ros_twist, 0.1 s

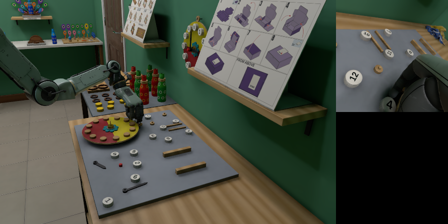R 621 -214 37, 0 0 -100, -19 -98 0, 19, tips 20 30 149, 20 83 150, 8 53 89, -13 48 80. Base. Camera -303 -932 610, 79 45 -42, 51 -86 2

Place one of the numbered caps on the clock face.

twist: {linear: {x: 0.000, y: 0.000, z: 0.000}, angular: {x: 0.00, y: 0.00, z: 0.00}}
gripper: {position: 0.014}
thumb: {thumb_x: 0.000, thumb_y: 0.019, thumb_z: 0.000}
index: {index_x: 0.011, index_y: -0.015, index_z: 0.001}
middle: {middle_x: 0.000, middle_y: 0.000, middle_z: 0.000}
ring: {ring_x: 0.000, ring_y: 0.000, ring_z: 0.000}
cmd_vel: {linear: {x: 0.000, y: 0.000}, angular: {z: 0.00}}
